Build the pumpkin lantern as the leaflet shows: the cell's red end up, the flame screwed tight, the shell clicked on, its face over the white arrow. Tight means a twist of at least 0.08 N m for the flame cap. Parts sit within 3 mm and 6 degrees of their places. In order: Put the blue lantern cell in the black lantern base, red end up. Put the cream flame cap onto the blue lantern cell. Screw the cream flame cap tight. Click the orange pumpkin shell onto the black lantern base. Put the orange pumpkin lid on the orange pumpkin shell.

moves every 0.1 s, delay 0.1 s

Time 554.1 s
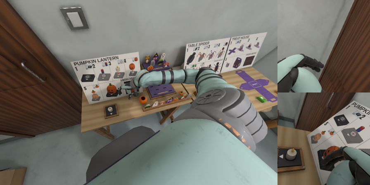C557 R482628328486596476411499545058t512504605i518574605m504574605e581580327 L390502256458538582589500545080t513510603i518411604m503411605e417494160 E468554

R525501516493483502500t500497500i500503500m500503500
R525501516494483501500t500497500i500503500m500503500
R525502515494483501500t500497500m500503500
R524503513493483501500t500497500i500502500m500503500
R524505512493483500500i500502500
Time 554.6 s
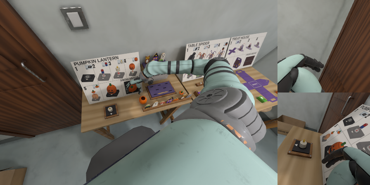C557 R496629336494592461401499515066t512500605i518579605m504579605e588568329 L390502256458538582589500545080t513510603i518411604m503411605e417494160 E468554

R524507510493482500500t500497500i500503500m500503500
R521510506494483499500
R519513502494484498500
R514513499495486498500
R509510498497489499500
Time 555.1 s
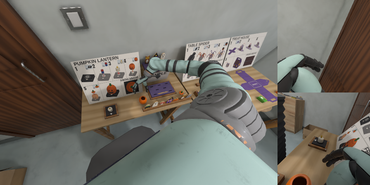C557 R508635340508586450401500483073t512497605i518582605m504582605e584572329 L390502256458538582589500545080t513510603i518411604m503411605e417494159 E468554

R504505498498494499500
R501501498
hold
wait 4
R500499498
hold
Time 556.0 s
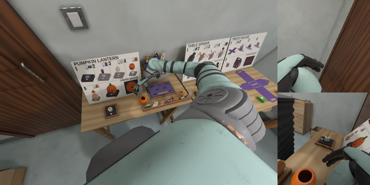C557 R510637339513585449403500476073t512497605i518582605m504582605e581575330 L390502256458538582589500545080t513510603i518411604m503411605e417494159 E468554

R500498499
hold
hold
R501501496
R501504493
R501507490
